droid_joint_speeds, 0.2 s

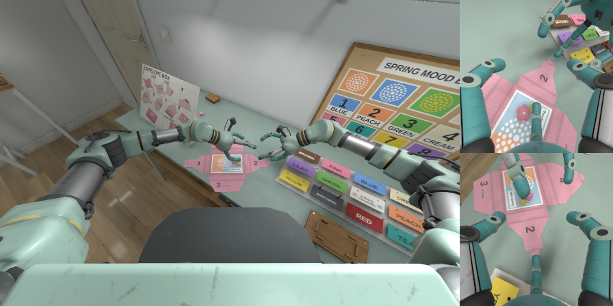R joints 59 51 -74 92 -86 56 -132, 527 -163 81, 15 72 -68, 78 -50 -36, 104, tips 0 -60 147, 52 30 147, -52 30 147. L joints 69 25 -92 84 -84 33 -83, 549 -66 81, 14 -80 -58, -46 -57 68, 105, tips 0 60 147, 52 -30 146, -52 -30 147. Torso joints 393. Base. Head 0 52. Camera 102 -1 620, 61 0 -79, 0 -100 0

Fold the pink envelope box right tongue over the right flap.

[0.02, 0.07, 0.01, -0.11, 0.10, 0.20, -0.32, 0.27, 0.000, 0.000, 0.000, 0.000, 0.000, 0.000, 0.000, 0.000, 0.000, 0.02, -0.24, -0.02, -0.19, -0.03, -0.03, 0.42, 0.26, 0.000, 0.000, 0.000, 0.000, 0.000, 0.000, 0.000, 0.000, 0.000, 0.000, 0.000, 0.000, 0.00, 0.00, 0.00]
